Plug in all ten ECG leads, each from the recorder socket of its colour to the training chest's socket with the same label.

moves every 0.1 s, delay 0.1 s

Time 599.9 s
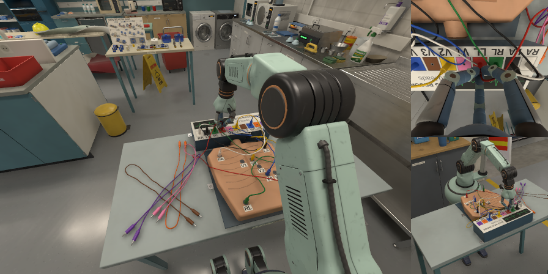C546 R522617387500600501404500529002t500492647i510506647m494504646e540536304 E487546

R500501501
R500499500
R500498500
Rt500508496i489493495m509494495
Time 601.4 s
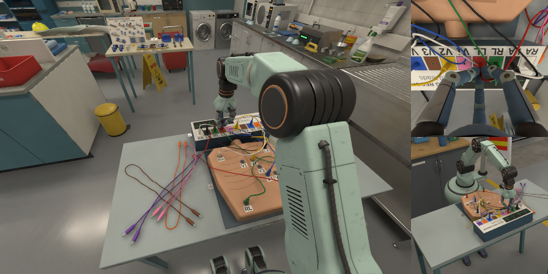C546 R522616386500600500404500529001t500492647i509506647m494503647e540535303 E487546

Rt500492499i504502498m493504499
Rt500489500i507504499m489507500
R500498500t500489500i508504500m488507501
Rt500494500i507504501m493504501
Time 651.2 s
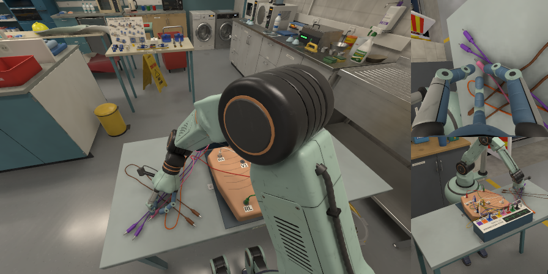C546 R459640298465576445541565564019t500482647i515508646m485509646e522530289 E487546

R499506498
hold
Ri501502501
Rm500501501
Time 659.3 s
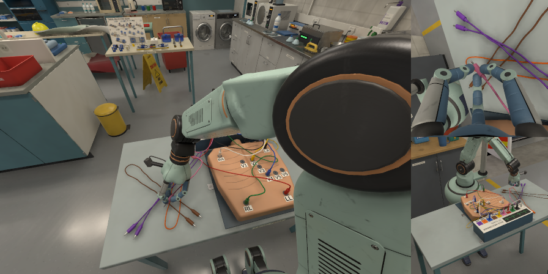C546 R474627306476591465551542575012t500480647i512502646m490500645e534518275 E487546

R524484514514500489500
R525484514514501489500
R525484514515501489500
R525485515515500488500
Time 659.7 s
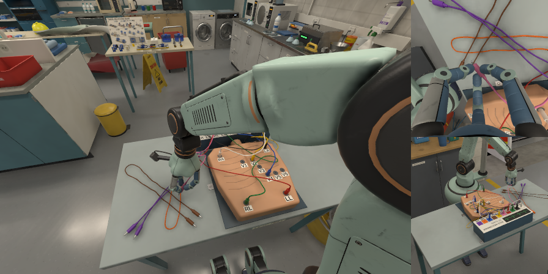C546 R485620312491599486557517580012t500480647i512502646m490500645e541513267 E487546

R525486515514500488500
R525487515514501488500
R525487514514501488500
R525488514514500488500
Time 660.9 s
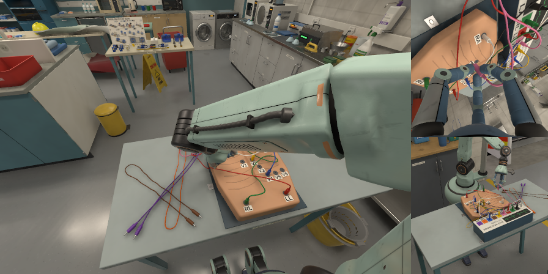C546 R521605335539580545548441565012t500480647i512502646m490500645e550510256 E487546

R514510508508501493500
R508511504504500496500
R504510502502500498500
R501507501
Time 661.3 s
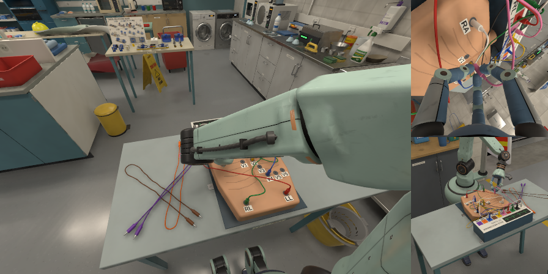C546 R528609339548570553542429556012t500480647i512502646m490500645e547510259 E487546

R500503500
hold
hold
hold
hold
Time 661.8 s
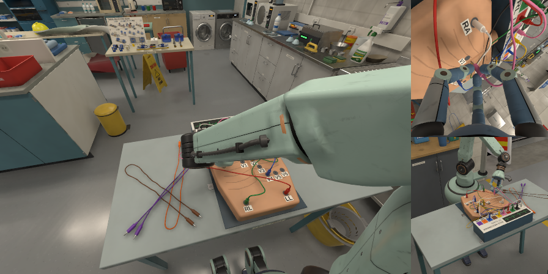C546 R528611339548569554541428556012t500480647i512502646m490500645e546511260 E487546

R503506501
R507511501500500501500
R511515502500500502500
R514516503500500502500
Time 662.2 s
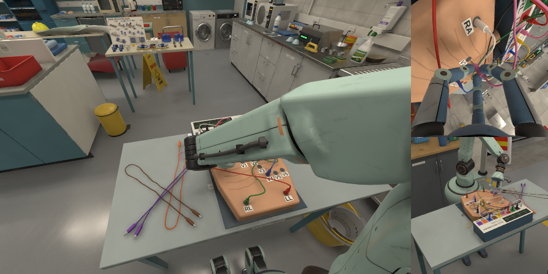C546 R530614339547570554542428556012t500480647i512502646m490500645e545511261 E487546

R515513504
R513508504500500501500
R510504502
R507501501
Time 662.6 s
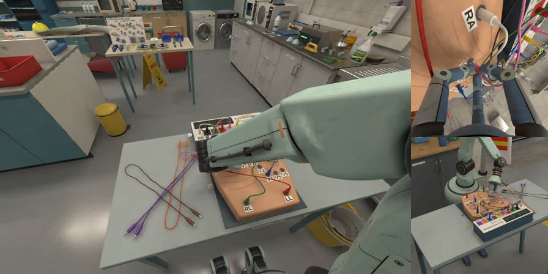C546 R536619341546571554543429556012t500480647i512502646m490500645e545511262 E487546

R503500501
hold
hold
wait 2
R501501501500500499500
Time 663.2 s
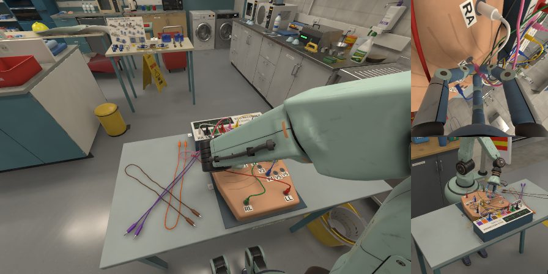C546 R537619341546571554543429556012t500480647i512502646m490500645e546511262 E487546

R501503501500500498500
R501504501
R501503501
R502503501
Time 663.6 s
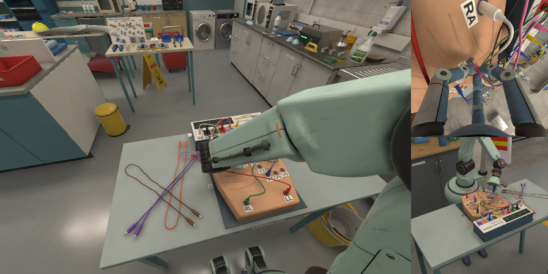C546 R537620342547570554542428556012t500480647i512502646m490500645e545512263 E487546

R503503500
R503502501
R503502501
R503502501
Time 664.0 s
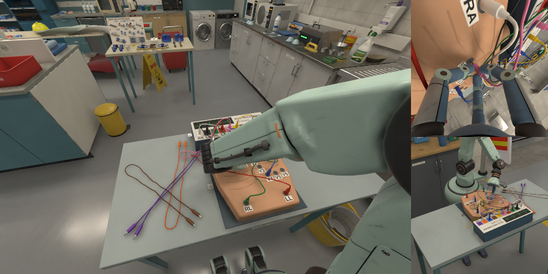C546 R539621342547570554542429556012t500480647i512502646m490500645e544512264 E487546

R503502501
R501503500
R500504499
R499505499
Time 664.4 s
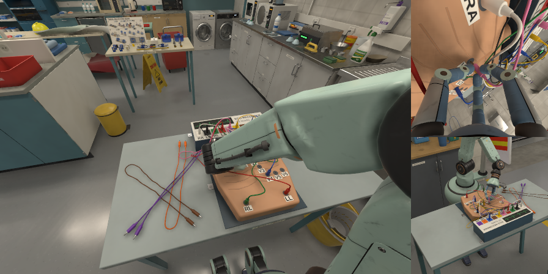C546 R539622342547570554542428556012t500480647i512503646m490501645e544512264 E487546

R499505500
R500505500
R500505500
R500504500
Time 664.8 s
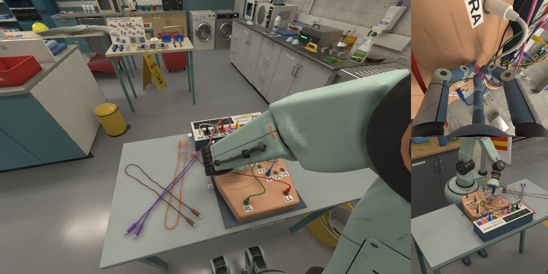C546 R539624342547570554542428556012t500480647i511504646m490502645e543513266 E487546

hold
hold
hold
hold
Ri507507500m492509501
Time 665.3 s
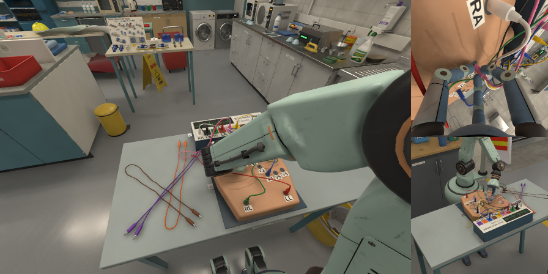C546 R539624342547570554542428556012t500480647i511504646m490502645e543513266 E487546

R500502500499500501500i509508500m491511502
R501500501496500504500i509508500m490511502
R502497501493500506500i505504501m495504501
R502496501490500509500i500500501m500499500
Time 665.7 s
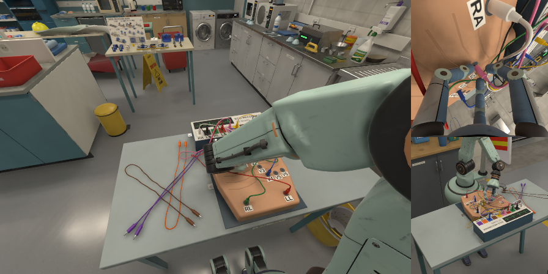C546 R539624342545573551545432558027t500480647i519512646m481513647e544512265 E487546

R501496502489500510500i498498500
R502496502489500511500m502498500
R502496502489500510500
R502496502489500510500m501499500
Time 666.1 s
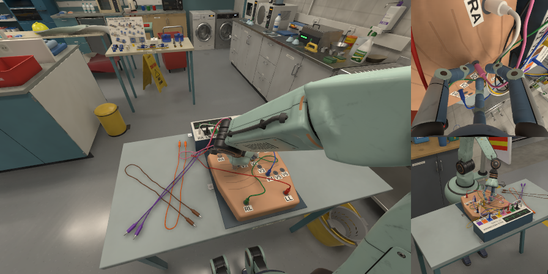C546 R540623342533586538553450568025t500480647i518510646m482511647e548511261 E487546

R502497502488501510500
R502497502488501510500
R501497502488500511500
R501496502488500511500
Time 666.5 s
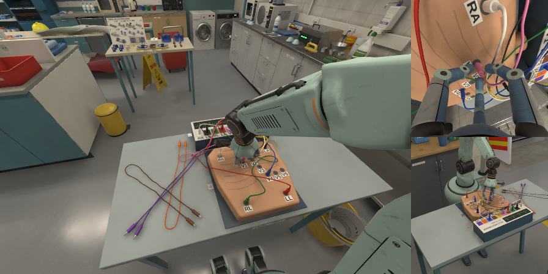C546 R540622343520596522560471574024t500480647i517510646m483510647e548511261 E487546

R502496502489500511500
R502498502490500510500
R501498502491500508500
R501498501493500506500
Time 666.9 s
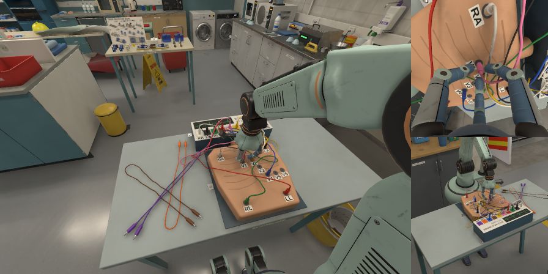C546 R541621343504600506563493577024t500480647i517510646m483510647e549512266 E487546

R501499500496500503500i500500501
R500500500498500501500
hold
hold
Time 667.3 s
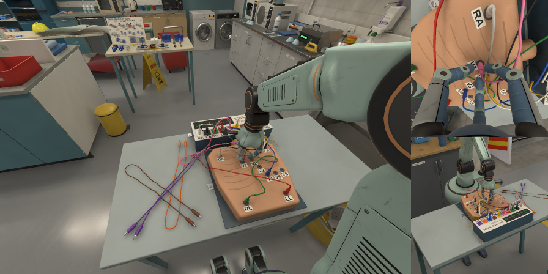C546 R541620343500600500563500578024t500480647i517510647m483510647e549513269 E487546

hold
R502500501t500505500i495497500m505497500
R503500502500501500500
Rt500505500i494497500m505497500
Rt500505500i494497499m505497500
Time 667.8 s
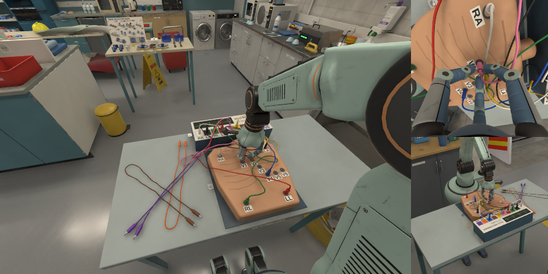C546 R541620343500600500564500577017t500484647i514508647m486508647e549513269 E487546

Rt500505500i494497499m505497500
Rt500505500i494497500m505497500
Ri495497500m505497500
R500502499t500500499i494496499m501499499
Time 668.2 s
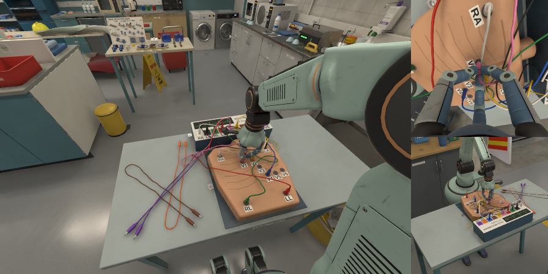C546 R541620343500600500564500577005t500489647i509506648m491505647e549513269 E487546

R500505499t500505498i493496496m506496497
R499508499t500512494i485491490m514492491
R499511499t500509497i490494494m510495495
R500513499
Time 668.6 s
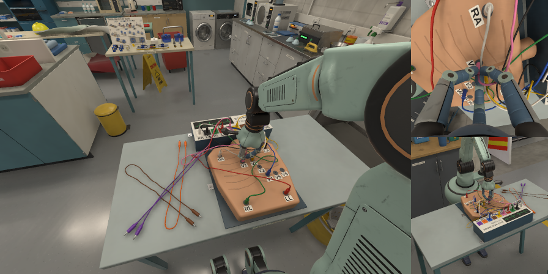C546 R541621344500600501564499577003t500490647i507505648m492504647e549513269 E487546

R500514499
R501513499
hold
hold
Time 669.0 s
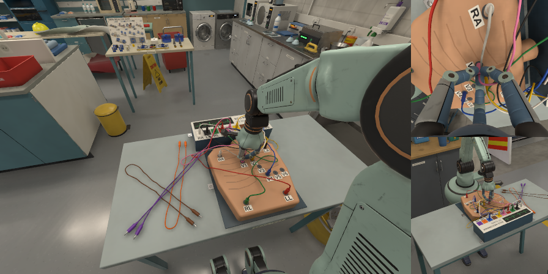C546 R541622344500600501564499577002t500490647i507505648m493505647e549514271 E487546

R501508499
R501504499
R501501499
R501499499
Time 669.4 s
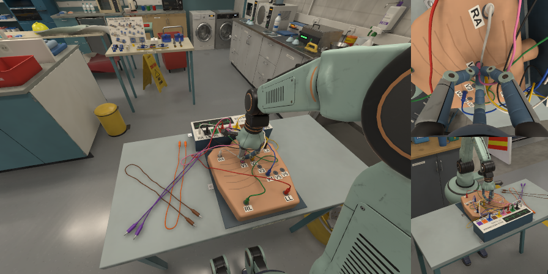C546 R541622343500600501564500577003t500490647i508506648m493505647e549513270 E487546

R501499499
Rt500508496i489492493m509494494
Rt500509495i488492492m511493493
Rt500510495i486491492m512492493
Ri486491492
Rt500505496i492495494m506496495
Rt500495498i504501497m495502498
Rt500488499i512506498m488506499
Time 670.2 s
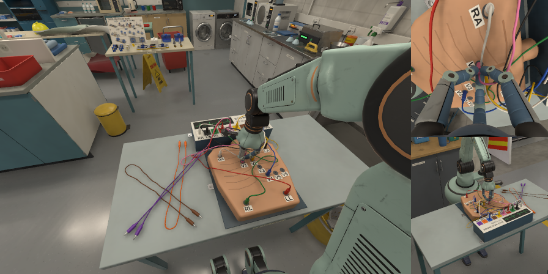C546 R541622343500600500564500577003t500489647i508505648m493505647e549513269 E487546

Rt500487500i512506499m486507500
R500499500t500491501i512506500m490506501
Rt500497501i508505501m495503501
Ri506504501
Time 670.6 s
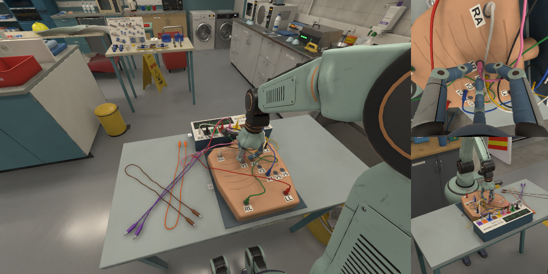C546 R541622343500600500564500577030t500477646i520511646m481511646e549513269 E487546

hold
Ri501501500
R500500500500499500500
R500499500500496500500i499500500
